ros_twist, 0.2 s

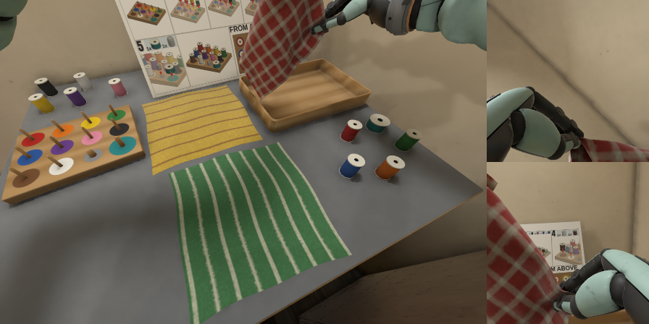R 714 -138 191, 19 79 -58, 96 -4 26, 0, tips 12 35 105, 19 42 106, 3 42 105. L 703 -50 343, 67 -33 -67, -60 29 -75, 0, tips 12 -36 104, 18 -40 105, 3 -38 105. Base. Head 0 28. Camera 304 -1 316, 60 0 -80, 0 -100 0

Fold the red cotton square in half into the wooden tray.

right_twist: {linear: {x: 0.048, y: -0.071, z: 0.011}, angular: {x: -0.35, y: -0.26, z: 0.00}}
right_gripper: {position: 0.000}
right_thumb: {thumb_x: 0.000, thumb_y: 0.000, thumb_z: 0.000}
right_index: {index_x: 0.000, index_y: 0.000, index_z: 0.000}
right_middle: {middle_x: 0.000, middle_y: 0.000, middle_z: 0.000}
left_twist: {linear: {x: 0.008, y: -0.019, z: -0.027}, angular: {x: 0.01, y: 0.05, z: 0.30}}
left_gripper: {position: 0.000}
left_thumb: {thumb_x: 0.000, thumb_y: 0.000, thumb_z: 0.000}
left_index: {index_x: 0.000, index_y: 0.000, index_z: 0.000}
left_middle: {middle_x: 0.000, middle_y: 0.000, middle_z: 0.000}
cmd_vel: {linear: {x: 0.000, y: 0.000}, angular: {z: 0.00}}
head: {pan: 0.00, tilt: 0.00}
